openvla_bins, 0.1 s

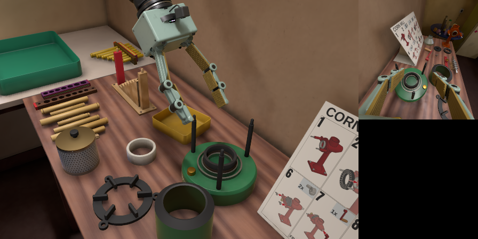R 56 -31 732, 45 89 -4, -77 36 -53, 100. Camera 1397, 0 -82 -58

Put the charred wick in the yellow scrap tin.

135 129 128 127 129 128 145
